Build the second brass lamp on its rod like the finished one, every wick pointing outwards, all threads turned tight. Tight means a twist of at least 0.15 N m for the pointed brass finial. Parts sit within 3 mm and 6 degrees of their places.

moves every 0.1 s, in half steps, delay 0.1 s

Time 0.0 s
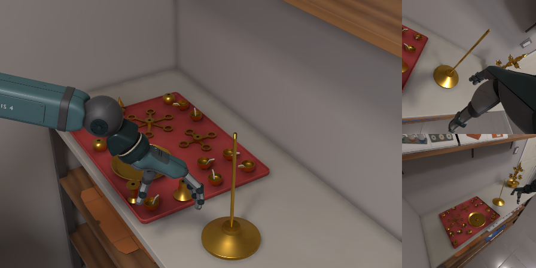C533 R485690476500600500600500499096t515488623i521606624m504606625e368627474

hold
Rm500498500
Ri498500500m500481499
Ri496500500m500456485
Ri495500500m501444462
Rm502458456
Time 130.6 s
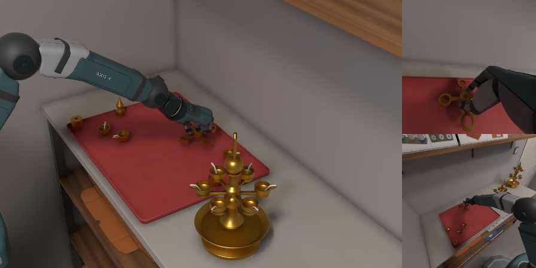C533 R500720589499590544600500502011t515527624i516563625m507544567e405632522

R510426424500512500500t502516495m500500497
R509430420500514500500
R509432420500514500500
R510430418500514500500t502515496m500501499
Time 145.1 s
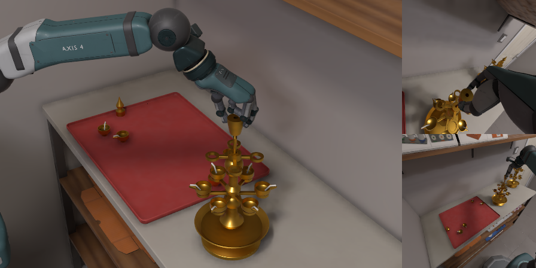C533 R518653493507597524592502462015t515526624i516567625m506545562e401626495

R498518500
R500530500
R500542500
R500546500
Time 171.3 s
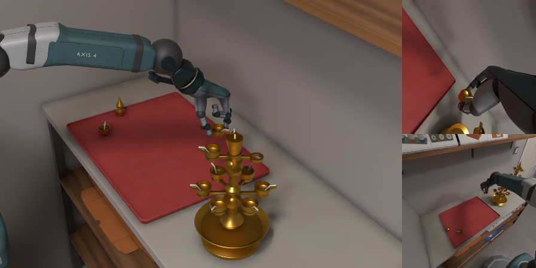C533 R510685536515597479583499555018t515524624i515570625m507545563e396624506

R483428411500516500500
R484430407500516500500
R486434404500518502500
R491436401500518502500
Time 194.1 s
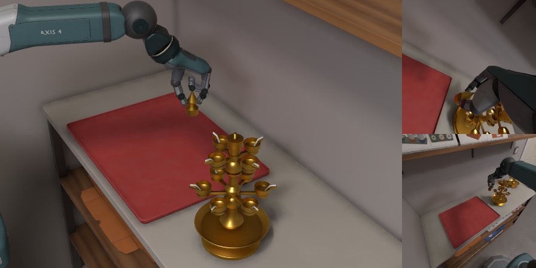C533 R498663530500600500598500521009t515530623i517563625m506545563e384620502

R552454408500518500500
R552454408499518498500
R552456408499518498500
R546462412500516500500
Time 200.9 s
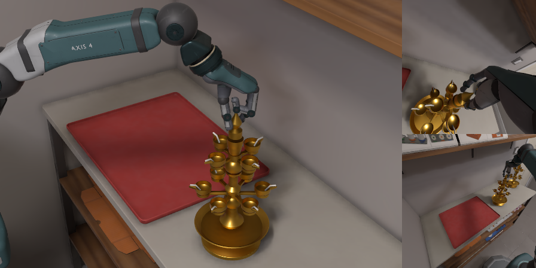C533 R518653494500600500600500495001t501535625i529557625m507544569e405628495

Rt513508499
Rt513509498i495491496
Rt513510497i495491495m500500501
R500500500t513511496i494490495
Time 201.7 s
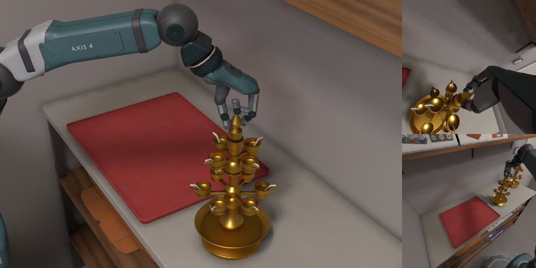C533 R519654493500600500600500495007t511530625i520561625m507544570e405628495

Rt504499499i498502500
Rt502496499i498505500
Rt502495499i499506500
Rt496497500i503504500
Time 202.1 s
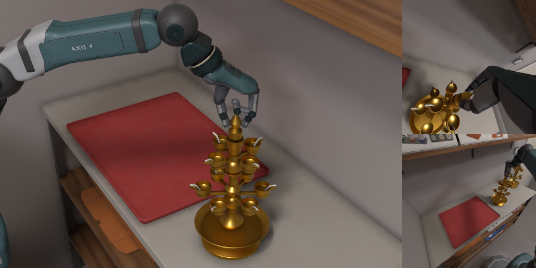C533 R519654494500600500600500495011t516528625i515564625m507544570e405628495

R500502500500500500500t490501500i510500500
Rt485505500i514495500
R500500500t486508500i513493500
Rt494509500i505492499
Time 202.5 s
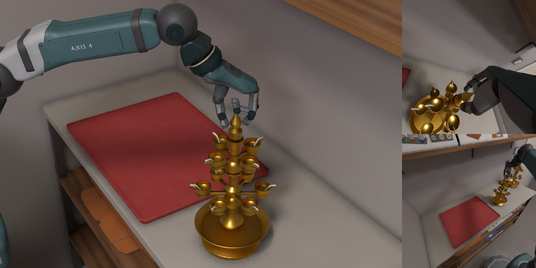C533 R518654494500600500600500495011t504528624i527564626m507544570e405628495

Rt504512500i497489498
Rt511514498i493486496
Rt513509499
hold
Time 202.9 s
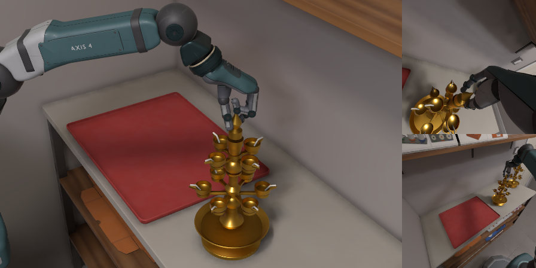C533 R518654493500600500600500495000t502535625i528557625m507544570e405628495

Rt512509498i494491496
Rt512510498i493491496
Rt513510497
Rt513512496i494490495
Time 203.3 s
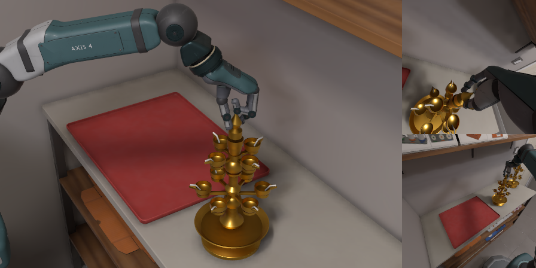C533 R519654493500600500600500495003t505533625i525558625m507544570e405628495

Rt513513495i495489495
Rt512514495i495488495
hold
Rt505500500i497502500
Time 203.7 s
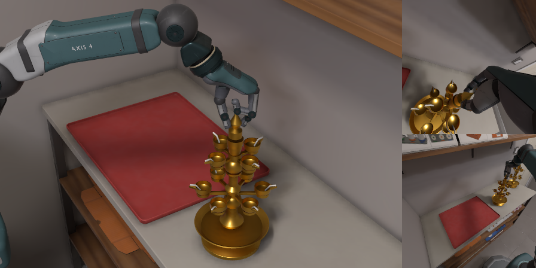C533 R519654493500600500600500495008t512530624i518561625m507544570e405628495

Rt503497500i499505501
Rt502496500i499506501
Rt499497500i501504500
Rt492499500i507501500
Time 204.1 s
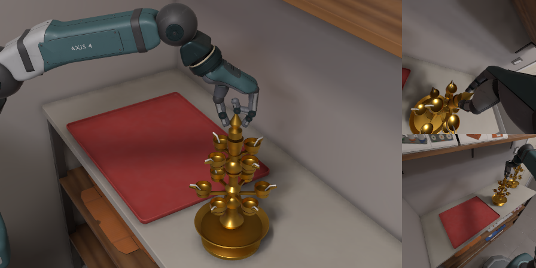C533 R518653494500600500600500495013t516527625i515565626m507544570e405628495

Rt486503500i513497500
Rt485507500i514494500
Rt491508499i509492499
Rt501511499i501490498
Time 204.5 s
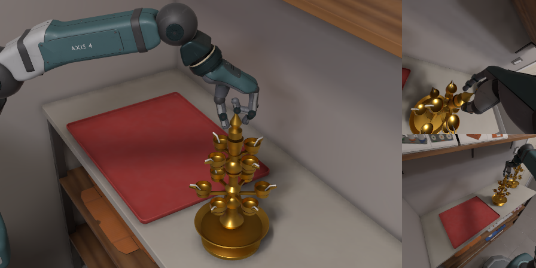C533 R519653494500600500600500495011t504528625i527564626m507544570e405628495

Rt508513499i494487497
Rt511514498i492486496
Rt512509499i494491497
hold
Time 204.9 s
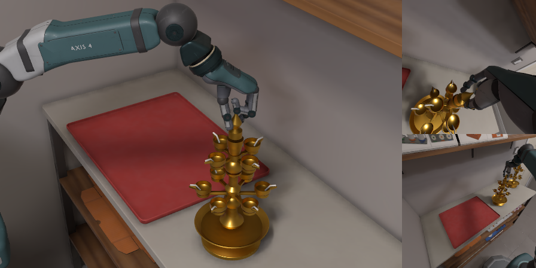C533 R518654494500600500600500495001t502535625i528556625m507544570e405628495

Rt513509498i495491496
Rt513511497i494491495
Rt513511496i494490495
Rt513513496i494489495
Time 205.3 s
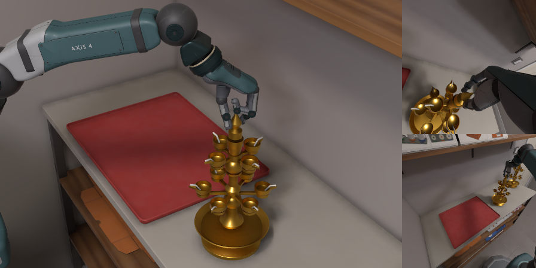C533 R518654493500600500600500495004t506532625i525559626m507544570e405628495

hold
Rt511515496i497488496
hold
Rt504499499i497503500
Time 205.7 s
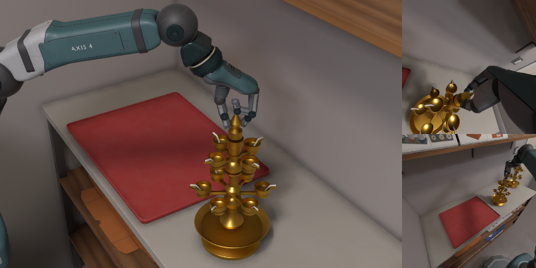C533 R519654493500600500600500495008t514530625i517561625m507544570e405628495

Rt502495499i498506500
hold
Rt495498500i505503500
Rt488502500i511499500
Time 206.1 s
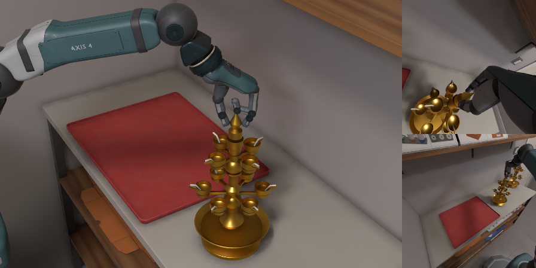C533 R518653494500600500600500495014t516526624i515566625m507544570e405628495

Rt484506500i514495500
Rt488508500i511493500
Rt497509500i504491499
Rt506512499i497488497
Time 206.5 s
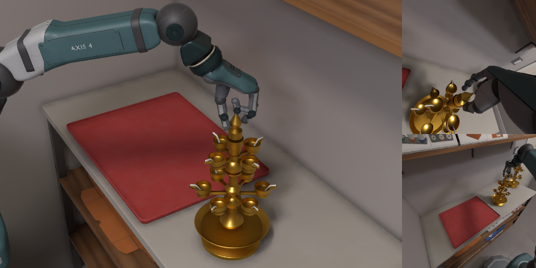C533 R519654494500600500600500495009t501530625i529563626m507544570e405628495

Rt511514498i493486496
Rt513509499i494490497
hold
Rt512509498i494491496
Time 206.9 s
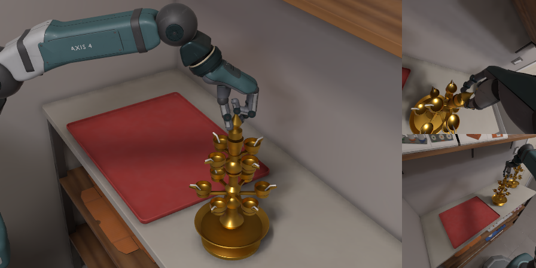C533 R518654493500600500600500495001t503535625i528557625m507544570e405628495

Rt512510497
Rt513511496i494490495
R500500500t513512496i494490495
Rt512514496
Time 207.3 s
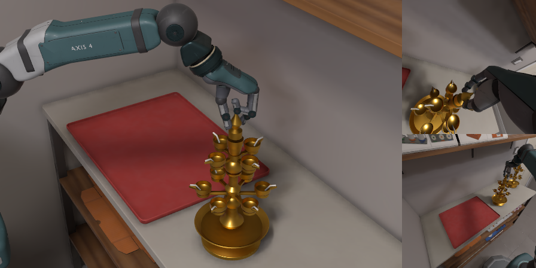C533 R519654493500600500600500495005t506531625i524559625m507544570e405628495

Rt511515496i496488496
Rt510515495
Rt505499499i497502500
Rt503496500i498505500
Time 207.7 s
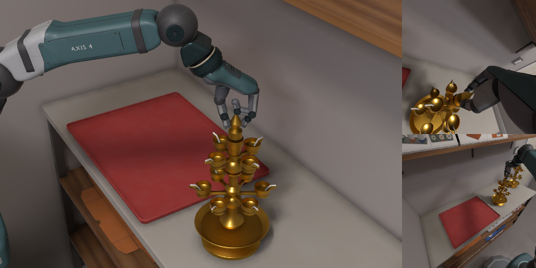C533 R519654493500600500600500495008t514530625i517561625m507544570e405628495

Rt502496500i499506500
Rt497497500i502504500
Rt490500500i508501500
Rt485504500i513496500
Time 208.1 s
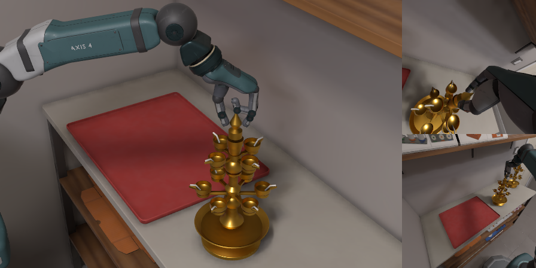C533 R519653494500600500600500495015t516526625i516567625m507544570e405628495

Rt486507500i514493500
Rt493509499i507492499
Rt502511499i499489498
Rt509514498i493486496
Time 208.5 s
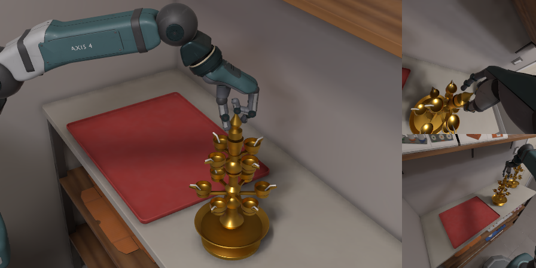C533 R519654494500600500600500495006t500531625i531561625m507544570e405628495

Rt511514498i493487496
Rt512509499i494491497
Rt513509499
Rt513509498i494491496
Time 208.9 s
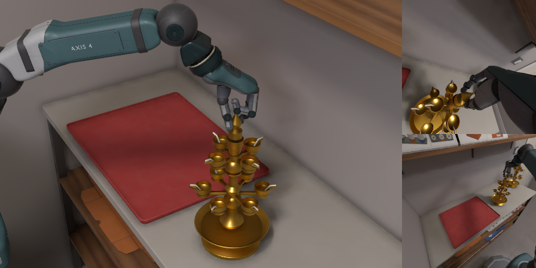C533 R518654494500600500600500495001t502535624i527557625m507544570e405628495

Rt513510497
Rt513512496i494490495
Rt513513496i495489495
Ri495488495
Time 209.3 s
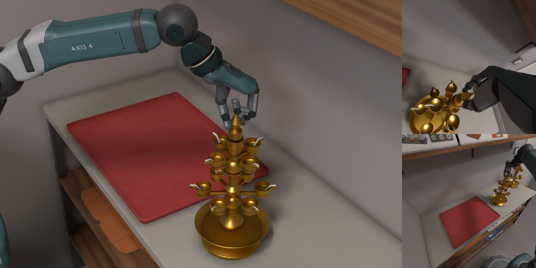C533 R519654493500600500600500495006t507531625i522560626m507544570e405628495

Rt510515495
Rt509516495
Rt504498499i499504500
Rt502495499i499507500
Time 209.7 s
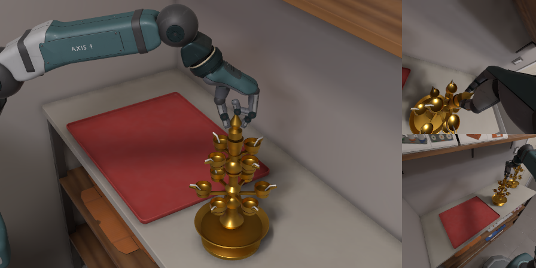C533 R519654493500600500600500495008t515530625i515561625m507544570e405628495

Rt499496499i500506500
Rt493498500i506503500
Rt487502500i512498500
Rt485506500i514494500
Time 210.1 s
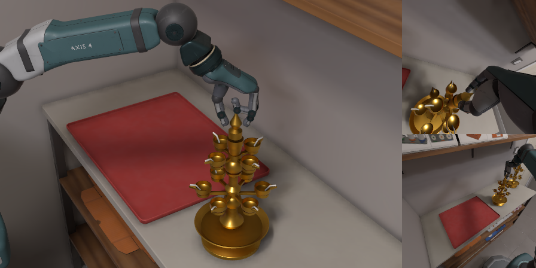C533 R519653494500600500600500495015t514525624i516567625m507544570e405628495

Rt489508500i510492500
Rt498510500i502491499
Rt507513499i495487497
Rt511514498i492486496
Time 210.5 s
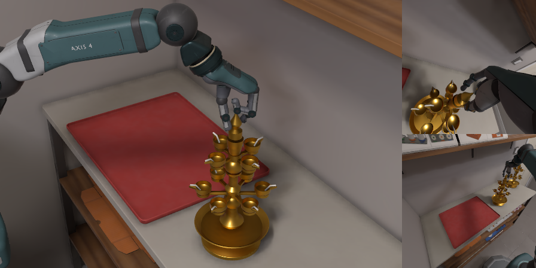C533 R519654494500600500600500495002t501534624i529558625m507544570e405628495

Rt513509499i495490497
Ri495491497
Rt513509498i495491496
Rt513510497i494490495
